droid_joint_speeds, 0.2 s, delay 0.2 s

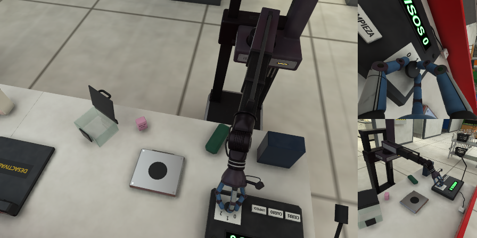R joints 7 155 140 12 -42 44, 965 -80 80, 76 5 -65, 38 -84 38, 26, tips 0 -28 146, 6 3 146, -23 14 146. Torso joints 660. Camera 1215 -217 952, -56 -12 -82, -21 98 0

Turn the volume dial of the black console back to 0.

[0.15, 0.035, 0.035, 0.61, -0.46, -0.96, 0.93, 0.000, 0.000, 0.000, 0.000, 0.000, 0.000, 0.001, -0.005, -0.005, 0.000]
